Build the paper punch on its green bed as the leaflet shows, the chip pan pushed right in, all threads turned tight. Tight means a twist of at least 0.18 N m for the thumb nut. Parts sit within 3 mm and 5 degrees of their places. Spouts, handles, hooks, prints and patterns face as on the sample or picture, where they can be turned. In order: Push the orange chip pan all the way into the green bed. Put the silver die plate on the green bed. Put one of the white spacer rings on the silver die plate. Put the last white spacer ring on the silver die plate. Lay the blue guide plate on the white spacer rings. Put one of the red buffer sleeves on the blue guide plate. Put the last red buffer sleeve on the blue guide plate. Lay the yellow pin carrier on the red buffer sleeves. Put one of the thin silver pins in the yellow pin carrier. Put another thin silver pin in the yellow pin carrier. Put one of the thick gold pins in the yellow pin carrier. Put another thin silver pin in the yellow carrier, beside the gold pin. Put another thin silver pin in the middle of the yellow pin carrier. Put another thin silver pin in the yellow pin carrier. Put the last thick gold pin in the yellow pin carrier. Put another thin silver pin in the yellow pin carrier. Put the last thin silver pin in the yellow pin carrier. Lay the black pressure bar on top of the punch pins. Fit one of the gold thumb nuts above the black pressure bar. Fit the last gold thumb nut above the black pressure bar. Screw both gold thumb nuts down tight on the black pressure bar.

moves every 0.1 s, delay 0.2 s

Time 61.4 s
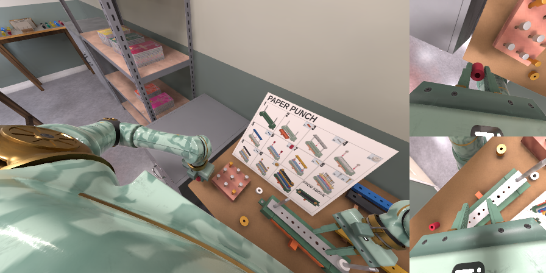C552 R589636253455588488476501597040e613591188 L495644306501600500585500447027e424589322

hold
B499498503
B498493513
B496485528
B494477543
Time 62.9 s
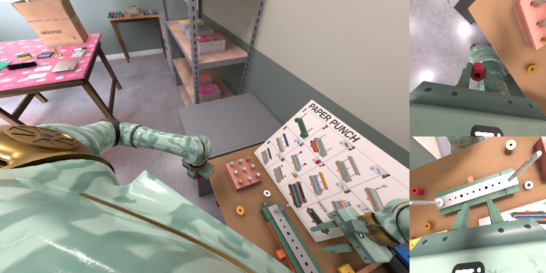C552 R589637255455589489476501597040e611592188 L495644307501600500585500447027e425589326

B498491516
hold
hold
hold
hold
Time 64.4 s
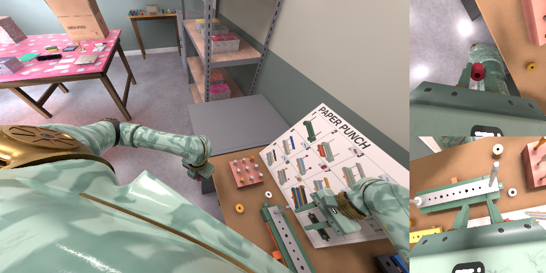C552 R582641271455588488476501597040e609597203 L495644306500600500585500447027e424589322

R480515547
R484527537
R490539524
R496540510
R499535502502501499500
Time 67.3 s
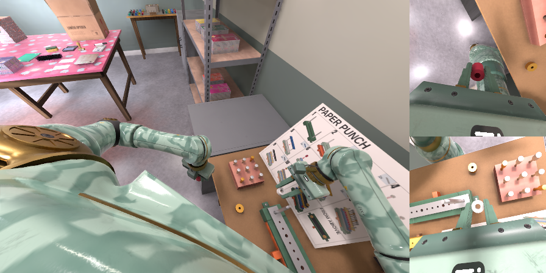C552 R570636290456589490477499597027e604598224 L495644306501600500585500447027e424589322

R494482471e514491480
R495497473e507499479
R497505481499499500500e501503484
R498506490
hold
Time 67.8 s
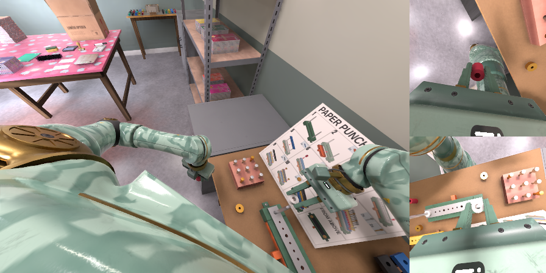C552 R569620278456589490477500597027e613591217 L495644306501600500585500447027e424589323

hold
hold
hold
R500503500
R500506500500501501500
R500507500
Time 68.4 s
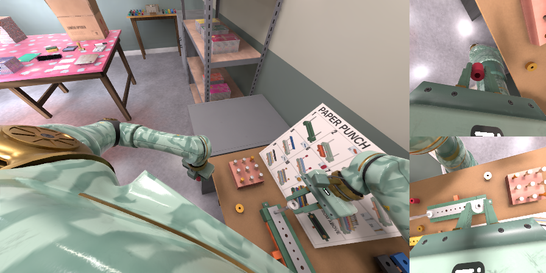C552 R568621275456589489476500597027e613592215 L495645306501600500585500447027e424589322

R500506500
R500506500
R500506500
hold
R500501499
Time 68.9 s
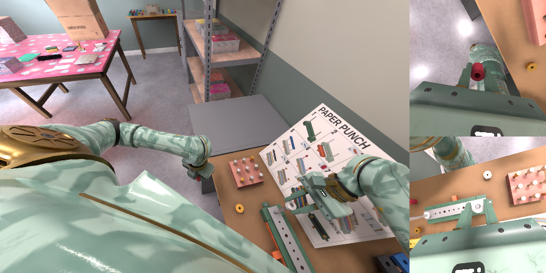C552 R568625275455589489477500597027e612593214 L495644306501600500585500447027e424589322

hold
hold
R499511500
R499523500e487515495
R499531499e482520493
R500534499501500499500e481519493
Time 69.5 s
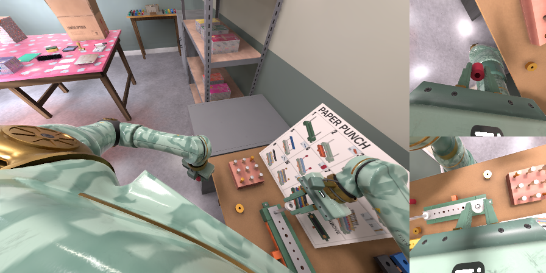C552 R568627275455589489477500597027e610595213 L495645306501600500585500447027e424589322

R500535499e481518494
R499534500e480516495
R499531500e482514496
R500525499e485511497
R500518499
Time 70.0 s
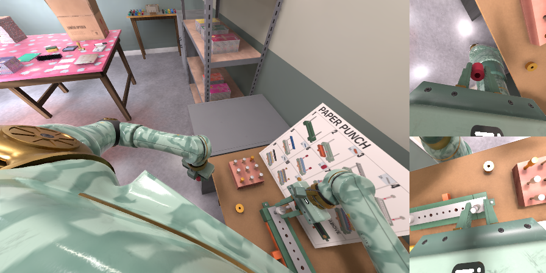C552 R568645275455589489477500597027e601604210 L495644306501600500585500447027e424589323

R499512499
R499506499
hold
hold
R500501499500500500516
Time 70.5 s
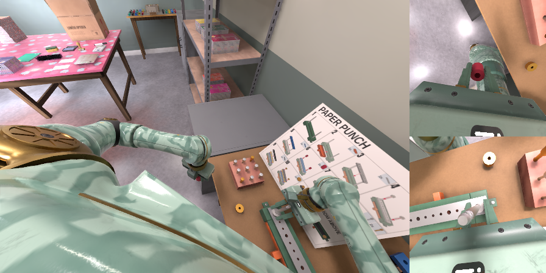C552 R568653275455589490477500597027e596608209 L495644306501600500585500447027e424589323

R499500500
hold
hold
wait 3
R501487499
R501473499
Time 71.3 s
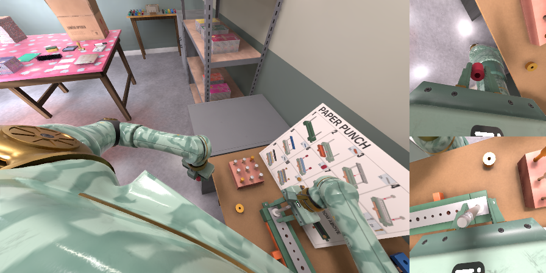C552 R568653275455589490477500597043e596608209 L495644306501600500585500447027e424589323

R500459500e521484505
R500450500e525478508
R501444500e530472510
R504446497500499500515e530469509
R519462487500493498500e527471498
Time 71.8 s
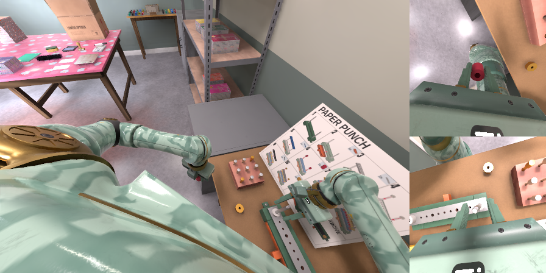C552 R568641275456589490477499597043e604601210 L495644306501600500585500447027e424589323

R536480477501487497500e523474485
R547493471501482496500e519479476
R550499468502481495500e517479472
R550503468502481495500e514479470
R551503469502480495500e510481470
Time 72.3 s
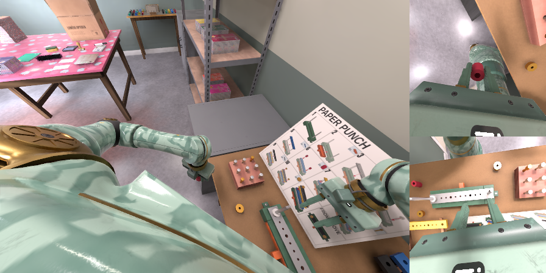C552 R578622269461591486465499594043e617588207 L495645306501600500585499447027e424589322

R550503470503480495500e507482471
R551504469503480495500e506482470
R551504470503481496500e502487471
R550505471504481496500e497494472
R550509471504481496500e492501473
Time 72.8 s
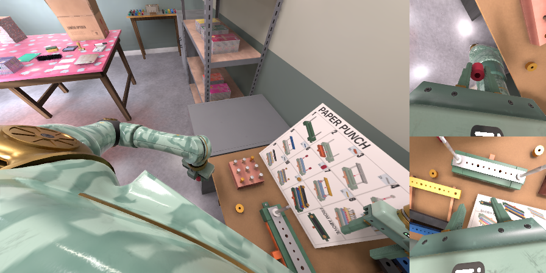C552 R607623251476595480432499573058e622578191 L495644306501600500585499447027e424589322

R549513471505481496500e489507476
R548517472505481496500e485514480
R547520473505481496500e482522486
R545523474505481496500e478529493
R544526475505481497500e476533500
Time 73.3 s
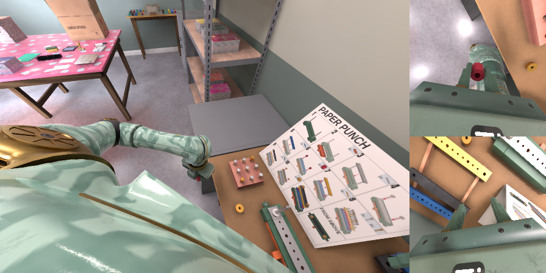C552 R633629237488598482411498546058e618579178 L495644306501600500585500447027e424589323

R543528475505481498500
R542529474505481498500
R542529474505481498500
R542528475505481498500
R542527476506481499500
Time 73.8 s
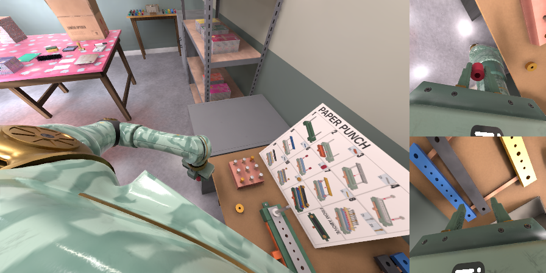C552 R657642223496599490401498512058e608593178 L495644306501600500585500447027e424589323

R538527479506482499500
R526528486504486499500
R512528494502491499500
R503525499501496499500
R500520501501499499500
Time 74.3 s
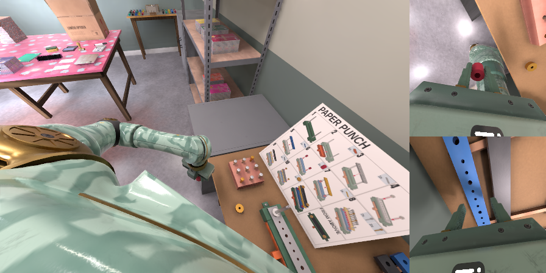C552 R676656212498600499402498480058e611592185 L495644306501600500585500447027e424589323

R499512501
R499505500500500499500
hold
hold
R500499500500500500473
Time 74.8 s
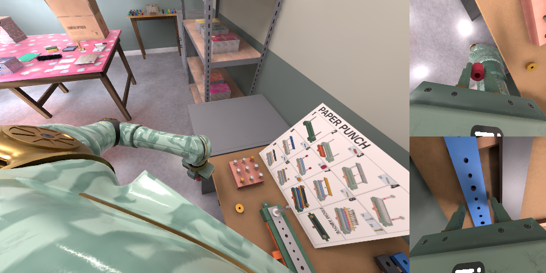C552 R677665212499600500403499477058e612593188 L495644306501600500585500447027e424589322

hold
hold
hold
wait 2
R499490500
R497479500
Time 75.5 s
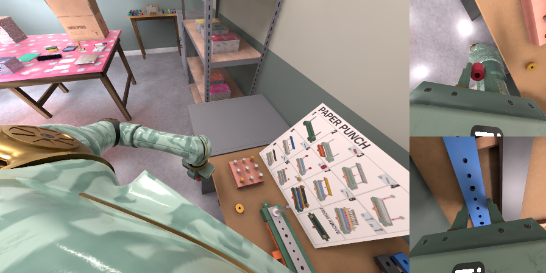C552 R677665212499600500403499476040e612593188 L495644306501600500585500447027e424589323

R490471497
R483470496
R481477495e488503478
R485485496
R491493498
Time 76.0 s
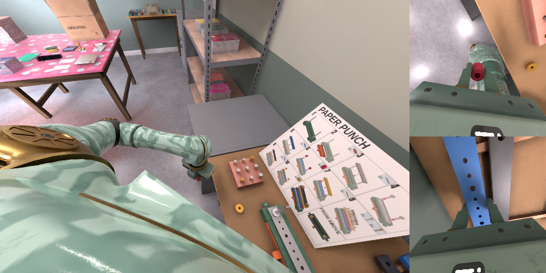C552 R674656211500600500403500476040e609593180 L495644306500600500585500447027e424589322

hold
hold
hold
R500497500 L499498500
R500492500e503487494 L500493500e501489504
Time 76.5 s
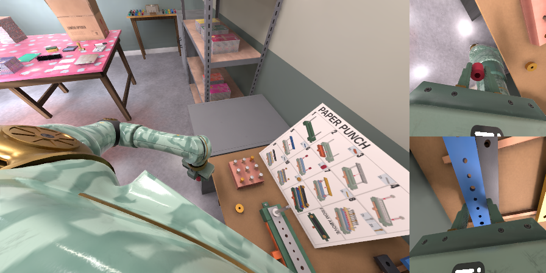C552 R669651210499600500403499476040e606593176 L495644306500600500585500447027e424589323

R500485500e506474490 L500486500e501479505
R500477500e506466490 L500479500e501472505
R499473500e506465490 L499474499e501470505
R500472500e505466491 L499474500e501471504
R500476500e504470494 L499477500e500474502
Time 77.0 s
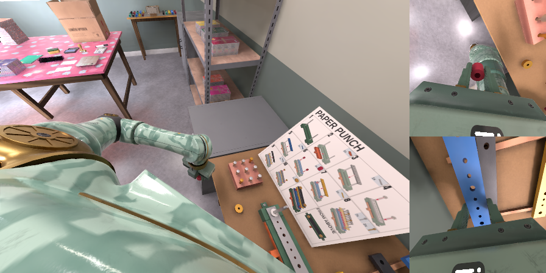C552 R670651211499600500403499476040e609590174 L495644307501600500585500447027e425587325

R500479500e503473496 L500480500e500476501
R500478499e503472496 L500479500e501475501
R499476500e503471496 L500478500e501475502
R499476500e503471496 L499477500e500475501
R500477500e503472497 L499479500e500476501
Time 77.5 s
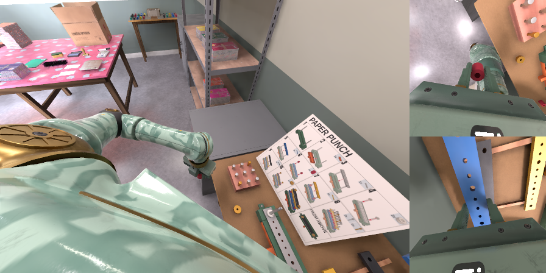C552 R670650212499600500403499476040e612585172 L496643308500600500585500447027e426584328

R500479499e503472497 L500479500e500476501
R500478499e503471497 L500479500e501475502
R499479499e503470497 L499480500e501475502
R500483500e503473499 L499484500e500478500
R500489500e503479499 L500490500e501484500
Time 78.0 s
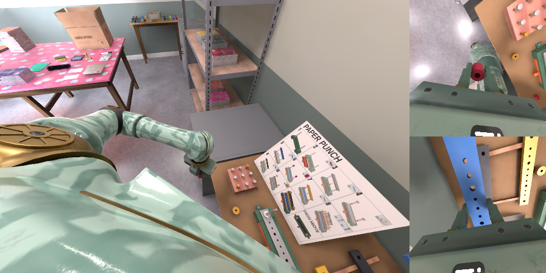C552 R671650213499600500403499476040e614582171 L497643309500600500585500447027e427584329

Re502489499
hold
hold
L499499500
hold
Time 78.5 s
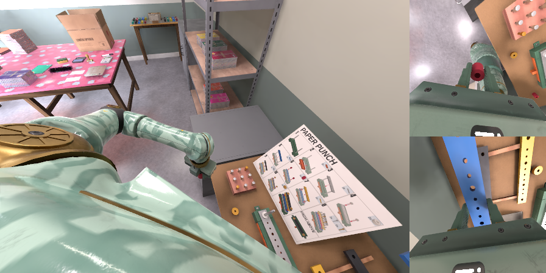C552 R671652213499600500403499476040e615579171 L497645309500600500585500447027e427582330

Re497505501
Re492516505
Re488525509
Re487527513
Re486527516
R499499500e487524518
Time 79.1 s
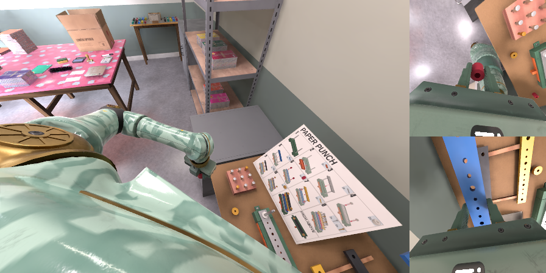C552 R671651213499600500403499476040e612584173 L497645309500600500585500447027e427582330

Re491516513
R499499501
hold
hold
R498498500
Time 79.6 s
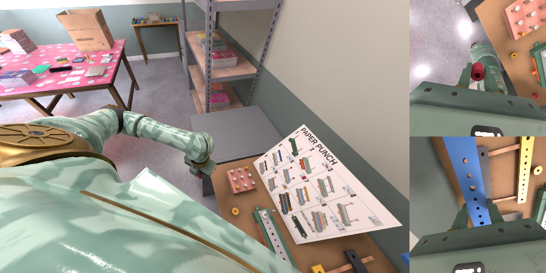C552 R671651213499600500403499476040e607594180 L497645309500600500585500447027e427582330

R489497501
R477496504
R463494507
R451492510
R446492511
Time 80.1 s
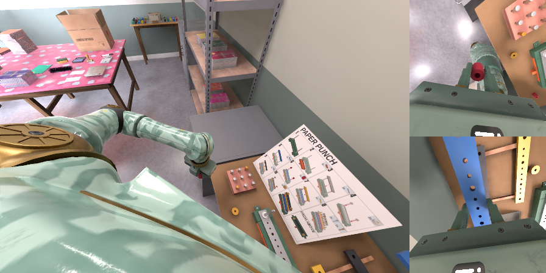C552 R668651213499600500403499477040e604595177 L497645309500600500585500447027e427582330

R444492511e476505479
R444492512e478504482
R444492513e480502483
R445495514e484502487
R444497516e485503491
